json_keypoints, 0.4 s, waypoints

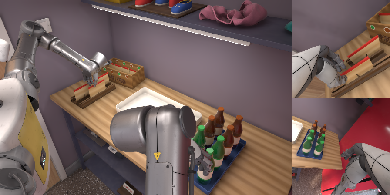R 482 -277 1216, 0 0 -100, 100 0 0, 104, tips 9 -10 133, 25 112 135, 7 113 135, -11 113 131. L 359 620 971, -2 3 -100, 50 -86 -3, 18, tips 16 -33 134, 26 -68 135, 7 -67 135, -11 -44 71. Base. Camera 302 -557 1694, 26 76 -60, 94 -34 -2
{"right": {"points": [482.1, -276.8, 1335.5, 420.0, -276.8, 1215.7, 543.7, -276.8, 1215.4], "thumb": [8.8, -9.9, 133.1], "index": [24.9, 112.2, 134.9], "middle": [6.5, 112.7, 135.4], "ring": [-11.4, 113.1, 131.4]}, "left": {"points": [361.5, 616.8, 1090.4, 368.6, 603.7, 969.9, 349.4, 636.6, 971.2], "thumb": [15.7, -33.3, 133.9], "index": [25.8, -67.7, 135.5], "middle": [6.9, -67.5, 135.5], "ring": [-10.8, -43.6, 71.1]}, "base": [0.0, 0.0, 0.000]}

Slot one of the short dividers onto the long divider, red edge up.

{"right": {"points": [481.9, -276.6, 1335.5, 420.0, -276.6, 1215.5, 543.7, -276.5, 1215.4]}, "left": {"points": [361.7, 616.1, 1064.0, 365.9, 607.9, 943.6, 352.3, 630.7, 944.6], "thumb": [16.9, -38.4, 134.2], "index": [25.8, -59.8, 135.6], "middle": [6.9, -59.5, 135.5], "ring": [-10.8, -43.7, 70.3]}, "base": [0.3, -0.7, -0.001]}
